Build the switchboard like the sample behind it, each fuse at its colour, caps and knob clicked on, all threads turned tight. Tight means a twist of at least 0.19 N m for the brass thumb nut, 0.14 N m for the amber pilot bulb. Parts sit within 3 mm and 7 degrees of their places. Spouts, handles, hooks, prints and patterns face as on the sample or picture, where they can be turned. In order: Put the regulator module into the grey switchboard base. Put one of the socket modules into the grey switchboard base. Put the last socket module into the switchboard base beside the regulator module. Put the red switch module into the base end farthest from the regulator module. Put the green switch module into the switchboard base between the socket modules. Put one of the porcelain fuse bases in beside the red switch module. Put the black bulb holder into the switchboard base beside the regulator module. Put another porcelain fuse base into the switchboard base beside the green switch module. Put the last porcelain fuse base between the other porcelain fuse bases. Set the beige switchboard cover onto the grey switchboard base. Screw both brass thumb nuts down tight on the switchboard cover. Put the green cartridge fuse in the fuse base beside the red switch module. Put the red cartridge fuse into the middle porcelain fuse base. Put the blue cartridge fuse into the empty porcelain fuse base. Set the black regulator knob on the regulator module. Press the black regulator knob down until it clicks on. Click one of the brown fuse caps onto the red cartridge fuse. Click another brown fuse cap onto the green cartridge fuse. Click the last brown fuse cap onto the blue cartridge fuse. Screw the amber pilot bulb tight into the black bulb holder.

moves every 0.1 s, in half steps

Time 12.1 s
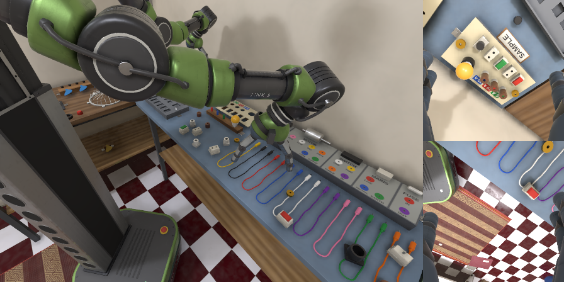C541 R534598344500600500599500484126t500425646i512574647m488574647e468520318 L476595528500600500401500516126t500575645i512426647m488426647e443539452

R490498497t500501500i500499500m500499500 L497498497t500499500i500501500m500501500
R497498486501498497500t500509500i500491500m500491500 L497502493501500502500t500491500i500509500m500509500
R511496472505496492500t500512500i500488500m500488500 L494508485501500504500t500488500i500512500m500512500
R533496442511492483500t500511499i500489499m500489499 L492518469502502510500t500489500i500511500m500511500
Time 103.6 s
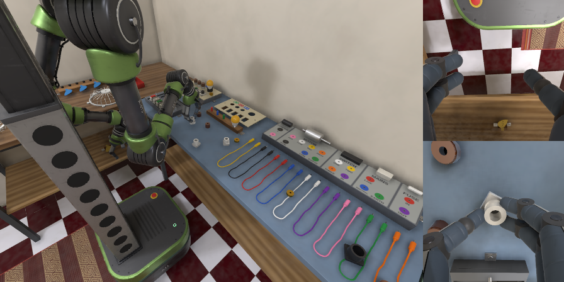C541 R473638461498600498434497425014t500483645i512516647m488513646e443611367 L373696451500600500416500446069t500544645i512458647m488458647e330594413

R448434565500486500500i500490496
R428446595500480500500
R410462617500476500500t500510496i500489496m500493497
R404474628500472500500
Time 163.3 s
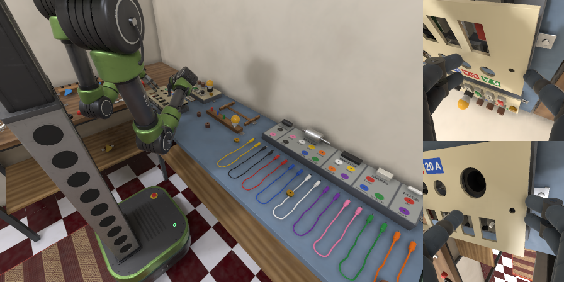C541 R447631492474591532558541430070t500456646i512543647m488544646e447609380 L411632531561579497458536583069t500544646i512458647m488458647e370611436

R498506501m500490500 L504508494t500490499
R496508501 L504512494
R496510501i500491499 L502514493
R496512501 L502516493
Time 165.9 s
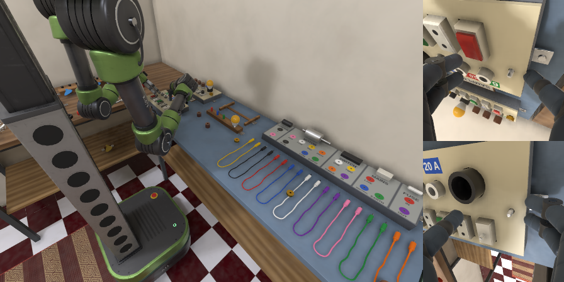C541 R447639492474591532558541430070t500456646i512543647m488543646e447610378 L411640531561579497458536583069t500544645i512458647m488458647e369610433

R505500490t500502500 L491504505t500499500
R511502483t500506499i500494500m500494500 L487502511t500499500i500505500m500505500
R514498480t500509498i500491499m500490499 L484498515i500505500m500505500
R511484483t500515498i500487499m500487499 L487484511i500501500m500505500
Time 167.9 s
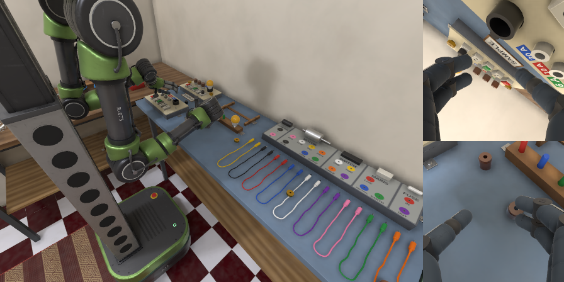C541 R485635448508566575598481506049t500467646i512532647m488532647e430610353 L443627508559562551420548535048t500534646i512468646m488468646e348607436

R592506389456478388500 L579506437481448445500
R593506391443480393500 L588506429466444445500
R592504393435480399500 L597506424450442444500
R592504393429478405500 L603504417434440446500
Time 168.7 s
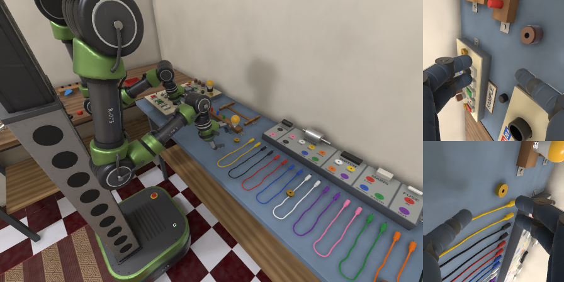C541 R515637414562568538534433566049t500467646i512532647m488532647e424608345 L473628484555564554458577452048t500534646i512468646m488468646e369611447

R603500389397454461500 L607500405400442475500
R600500394400452481500 L606500403402438485500
R594500401409450499500 L607500400403436495500
R587500408422452515500 L605500401411432509500
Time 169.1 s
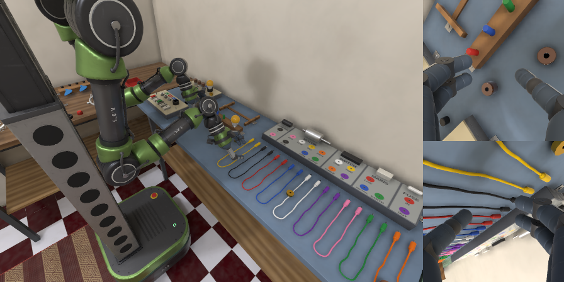C541 R531638397565574518504473596049t500467646i512532647m488532647e427609350 L490629469547582533488543411048t500534646i512468646m488468646e386610450

R581498415434452528500 L603500402419430523500
R576498421444452539500 L601500402433426537500
R575498423452452547500 L601500402445424547500
R575500422461450554500 L604502399460420552500
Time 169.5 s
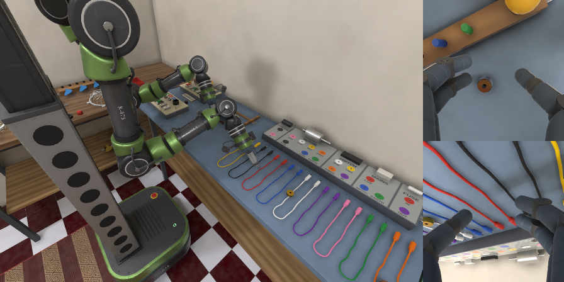C541 R543638384546588507480503598049t500467646i512532647m488532647e436611359 L506630453523596513522507403048t500534646i512468646m488468646e406604451

R576500419469448559500 L607504394472418550500
R583502410478444560500 L606512388484420536500
R590502400487438559500 L601524390491424521500
R596506389493436548500 L579544411498436507500
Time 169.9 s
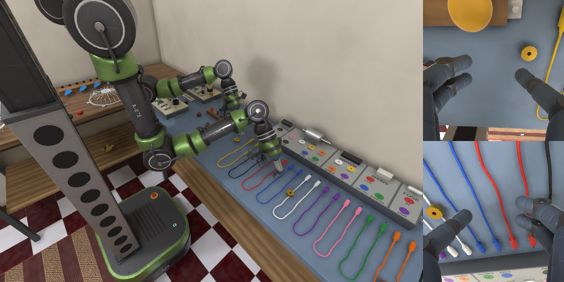C541 R555639371514599503451505587049t500467646i512532647m488532647e456610365 L522632436496600505560506420048t500534646i512468646m488468646e427593447

R596512388497438536500 L555560438499450498500
R579520405499448520500 L528566468
R555526431502462510500 L510562487500484496500
R528522461501476504500 L499542498
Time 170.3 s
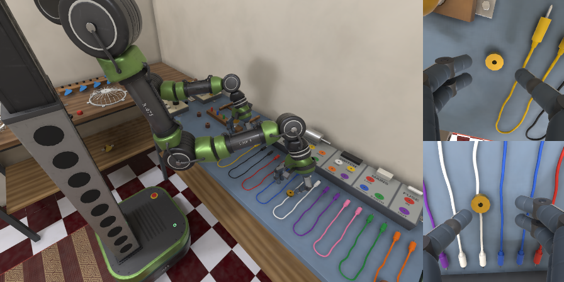C541 R569642355497600504428495569049t500467646i512532647m488532647e472606363 L529641428495600503575506434048t500534646i512468646m488468646e431590442

R512514482500488500500 L496524501
R502506495
hold
hold
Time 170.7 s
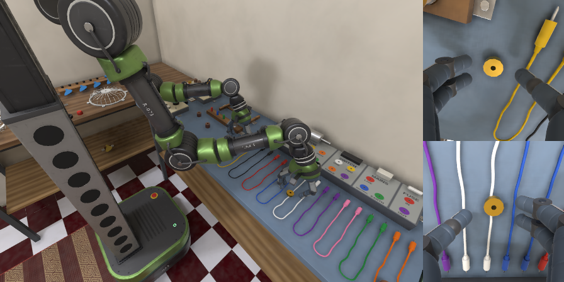C541 R570644353496600504424495565049t500467646i512532647m488532647e473606362 L530644428496600504576506435048t500534646i512468646m488468646e430591442

L496500500
hold
hold
R496500501
R495498504
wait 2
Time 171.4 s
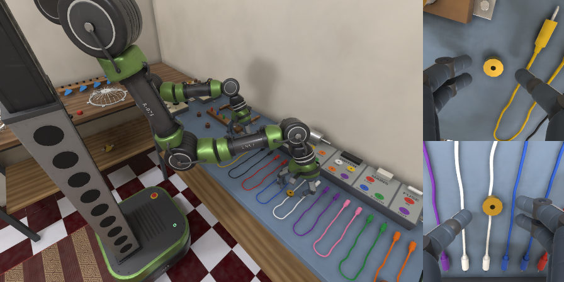C541 R570644354496600504424495565049t500467646i512532647m488532647e473606362 L529644428496600504576506435048t500534646i512468646m488468646e430591442

hold
hold
R497510499t500505500i500495500m500495500 L495508498t500495500i500505500m500505500
R499520496 L495518498
R499528496t500505500i500495500m500495500 L495526498t500495500
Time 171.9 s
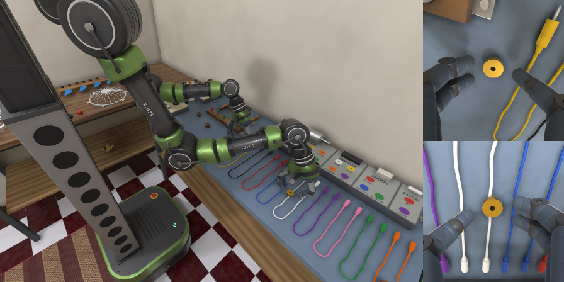C541 R570645353496600504424495565041t500470646i512529647m488528647e472606362 L529645428496600504576506435041t500530646i512472646m488472646e430591442

R497528497t500505500i500495500m500495500 L495528498499500498500t500495500i500505500m500505500
R497520499500500500500t500505500i500495500m500495500 Lt500495500i500505500m500505500
R496512500t500505500i500495500m500495500 Lt500495500
Rt500505500i500495500m500495500 L497504499t500495500i500504500m500504500
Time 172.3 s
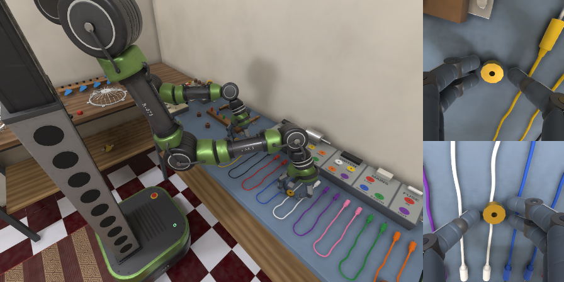C541 R570648353496600504424495565030t500476646i512523647m488523647e472606362 L529648427496600503576505435030t500524646i512477646m488477646e429591442

Rt500505500i500495500m500495500 Lt500495500i500504500m500504500
Rt500505500i500495500m500495500 Lt500495500i500504500m500504500
Rt500505500i500495500m500495500 Lt500495500i500504500m500504500
Rt500505500i500495500m500495500 Lt500495500i500504500m500504500
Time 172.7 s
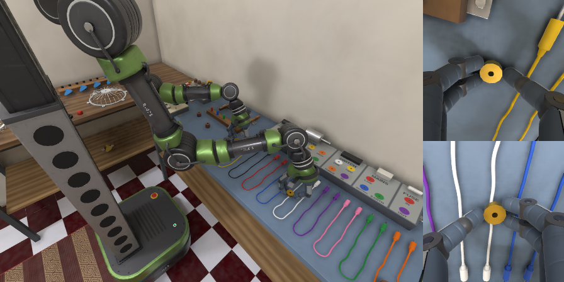C541 R570648353496600503424495565019t500481646i512517647m488518647e472606362 L530648427496600503576505435020t500519646i512481646m488481646e430591442

Rt500505500i500495500m500495500 Lt500495500i500504500m500504500
Rt500502500i500499500m500499500 Lt500499500i500500501m500501500
Rt500509496i500494497m500494497 Lt500492497i500505498m500506498
Rt500517492i500488495m500488495 Lt500484492i500512495m500512495
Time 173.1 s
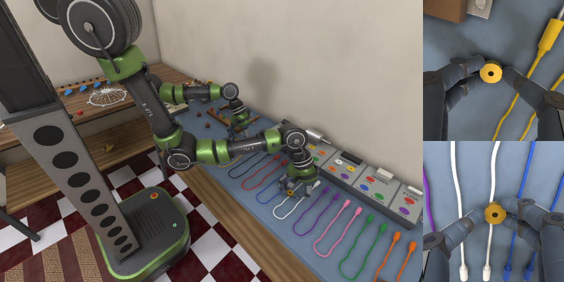C541 R570648353496600503424495565016t500483645i512516647m488516646e472606362 L529648427496600503576505435017t500517645i512482647m488482647e430591442

Rt500521489i500484493m500484493 Lt500479489i500517493m500516493
Rt500519491 Lt500480491i500515494m500516494
Ri500483493m500483493 Lt500482492i500516494m500517494
R496492501500498500500 L494492502
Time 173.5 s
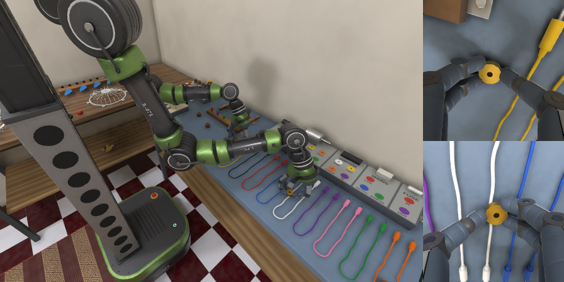C541 R570648353496600504424495565014t500485644i512516646m488516646e472606362 L529648427496600503576505435015t500514644i512483646m488482646e430591442

R493478505 L491478504502498499500
R479466519500492500500 L475464518500494500500
R460460539500484500500 L451458539500486500500
R434464569500474500500 L420462565500476500500
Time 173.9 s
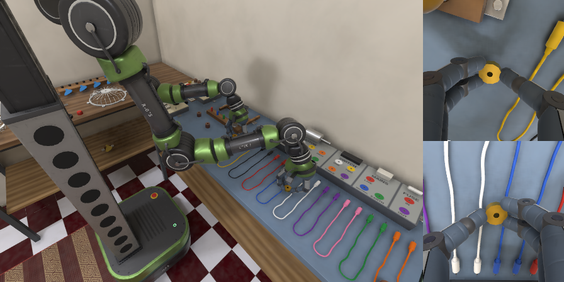C541 R567644357496600503421494561014t500485644i512516646m488516646e470607362 L526644430496600503579505438014t500514644i512483646m488483646e427593443

R412468594500466500500 L394468586500468500500
R397476609500458500500 L380474600500462500500
R389480616500452500500 L372480606500456500500
R388484619500448500500 L370482607500452500500
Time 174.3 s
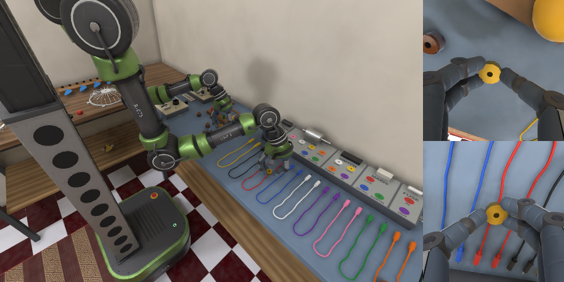C541 R552640373495600502409495542014t500485644i512516646m488516646e458610364 L508639446496600502590504456014t500514644i512483646m488483646e411603448

R388486621501446502500 L370484607501450502500
R388488621501442502500 L371484608501448502500
R386488622501440502500 L371486608501446502500
R386488622503438501500 L371486610501446502500
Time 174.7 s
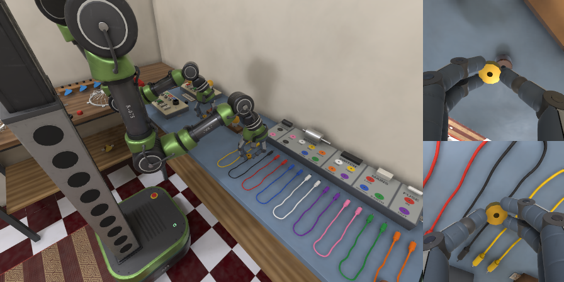C541 R535638392495600500401495512014t500485644i512516646m488516646e445611363 L488637463496600501598504482014t500514644i512483646m488483646e393609450

R385486622503438501500 L371486608501450502500
R386486620503436501500 L371486608501454502500
R386488622503436501500 L369486609501458502500t500483493m500517493
R386488622501434502500 L369486609501458502500
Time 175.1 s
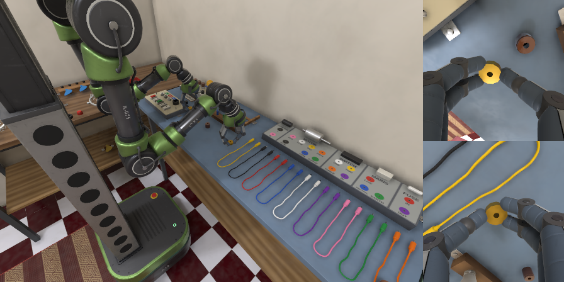C541 R518635411495600498403495478014t500485644i512516646m488516646e438611359 L468634480495600499600505507014t500515644i512483646m488483646e379611450

R386488622501434502500 L371486608501456502500
R386488622501436502500t500517493 L371486608501454502500
R387488623503438501500 L371486608503450501500
R387488623503440501500 L372488608503448501500
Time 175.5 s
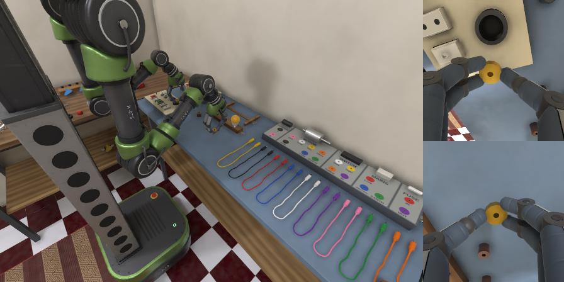C541 R501633430496600496416495447014t500485644i512516646m488516646e438611358 L449632497496600498595505531014t500515644i512483646m488483646e369611446

R385488624503442501500 L375488604501448502500
R385488624501444502500 L390490592501454502500
R385488624501446502500 L411494574501462502500
R388488621501450502500 L439496552503474501500
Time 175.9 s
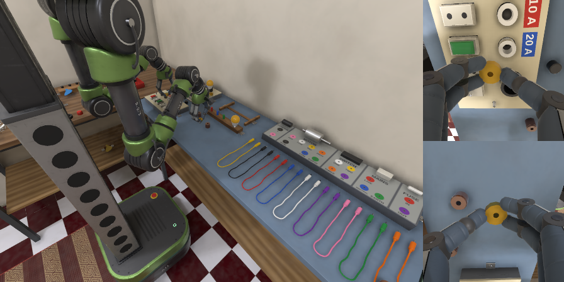C541 R483631449497600495435494424014t500485644i512516646m488516646e442611363 L432630511496600497584505553014t500515644i512483646m488483646e367611442

R391488618501454502500
R403488604503462501500
R423492584503472501500 L494500502500498500500
R446494555503482501500
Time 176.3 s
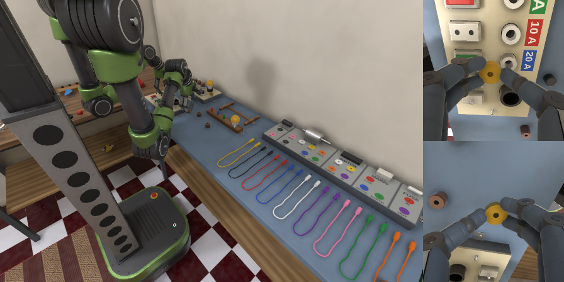C541 R469629465498600495452494413014t500485644i512516646m488516646e444611374 L430630513496600497582505557014t500515644i512483646m488483646e368611442

R471498531 L497502499500500500500
hold
hold
hold
hold
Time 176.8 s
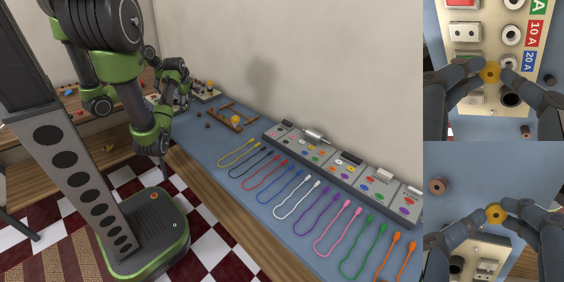C541 R467629468498600495454495411014t500485644i512516646m488516646e444610377 L429630513496600497582505557014t500515644i512483646m488483646e368611442

hold
hold
R500502496 L500500496
R500502494
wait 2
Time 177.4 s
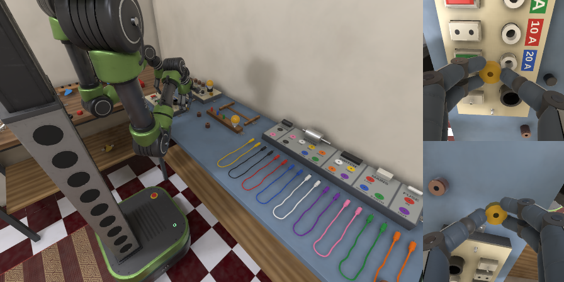C541 R467629467497600495454495411014t500485644i512516646m488516646e444610376 L430630513496600497582505557014t500515644i512483646m488483646e368611442

L499502498
hold
Lt500484493i500516493
B500501500
B500509500
B501523500
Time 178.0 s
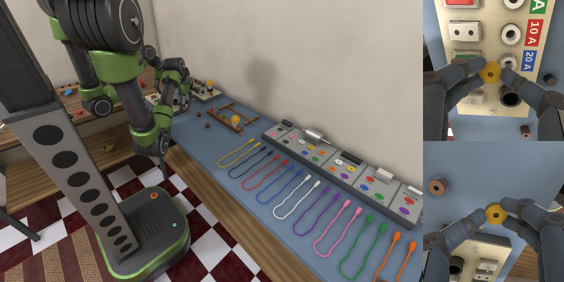C541 R466629468497600496454495411014t500485644i512516646m488516646e444610377 L429630514496600497582505557014t500515644i512484646m488483646e367611443

B502539499
R492502507t500517493i500482492m500482492 B502549499
B502552499
B502548499
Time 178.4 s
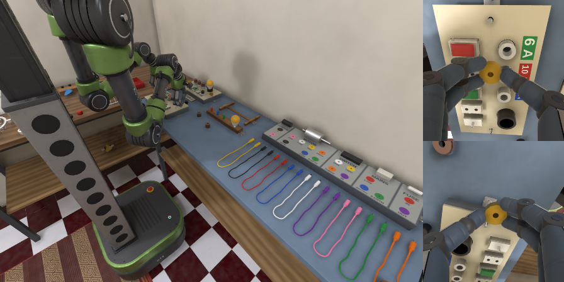C541 R455630483498600495454495411014t500484645i512515646m488515646e433610391 L418630529496600497582505557014t500515644i512484646m488483646e356611457

B502536499
B501519499
hold
hold
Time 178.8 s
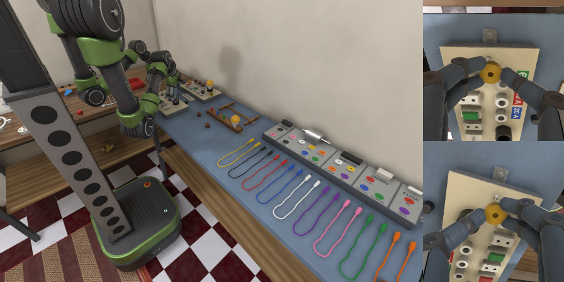C541 R449630491498600495454495412014t500484645i512515646m488515646e427610399 L412630537496600497582505557014t500515644i512484646m488483646e350611466

hold
hold
hold
hold
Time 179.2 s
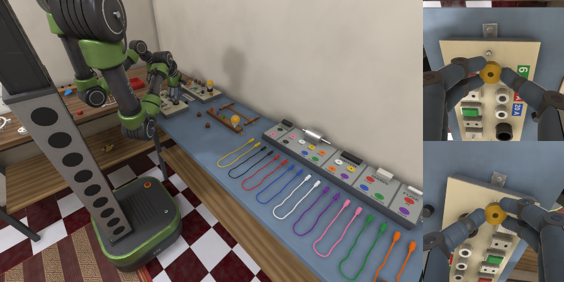C541 R450629490497600495454495412014t500484645i512515646m488515646e427610399 L413630536496600497582505556014t500515644i512484646m488483646e351611465

hold
hold
hold
hold
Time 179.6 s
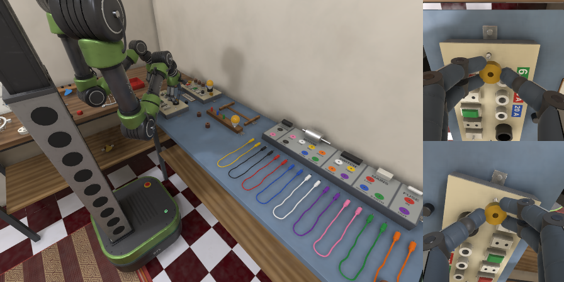C541 R450629490497600495454495411014t500484645i512515646m488515646e427610399 L413630536496600497582505557014t500515644i512484646m488483646e350611465

hold
hold
hold
hold
Re504490509 Le509492512
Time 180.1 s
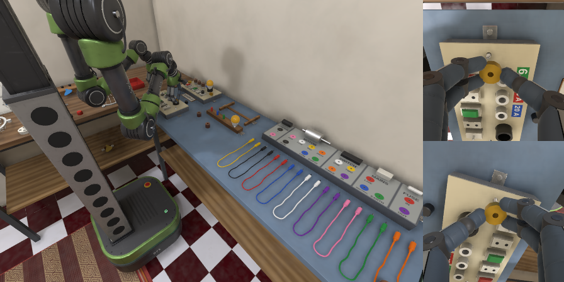C541 R450629490497600495454495412014t500484645i512515646m488515646e427610399 L413630536496600497582505556014t500515644i512484646m488483646e350611465

Re504484505 Le508486510
Re503478503 Le505478507
Re503474501 Le504474505
Re502470499 Le504470505
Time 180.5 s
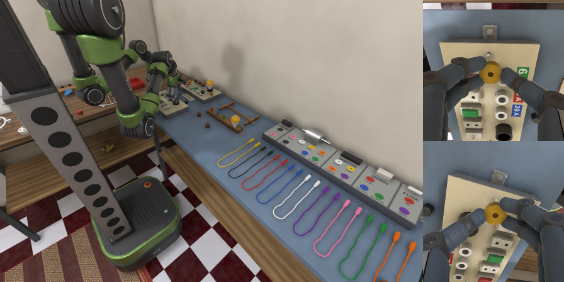C541 R450629490497600495454495412014t500484645i512515646m488515646e427608398 L413630536496600497582505556014t500515644i512484646m488483646e350608464

Re502466499 Le501466504
R499504496e501462497 L499504496e501462502
Re501458497 Le501458502
Re501452497 Le501452502
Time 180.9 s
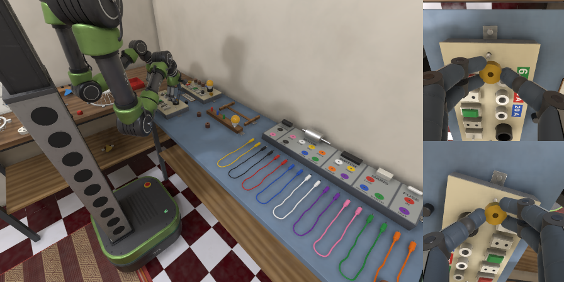C541 R450630490497600495454495411014t500484645i512515646m488515646e426602396 L413630536496600497582505557014t500515644i512484646m488483646e348602462

Re501448497 Le501448502
Re501444497 Le501446504
Re502444499 Le501444504
Re503444501 Le504444505
